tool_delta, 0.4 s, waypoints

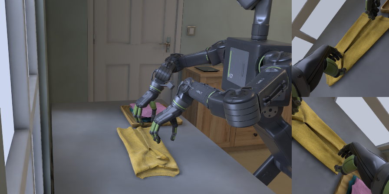R 26 490 1359, 11 99 3, -90 11 -42, 38, tips 15 20 124, 21 73 125, 4 73 125, -13 74 121, -28 76 110. L 96 475 1135, 11 99 1, 99 -11 -5, 38, tips 15 -21 125, 21 -73 125, 4 -73 125, -13 -74 122, -27 -75 109. Base. Camera 1331, 1 27 96, 100 -4 0

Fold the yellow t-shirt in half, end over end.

R495495499495496449501t500500500i500500500m500500500r500500500l500500500 L559432485506495548501t500500500i500500500m500500500r500500500l500500500
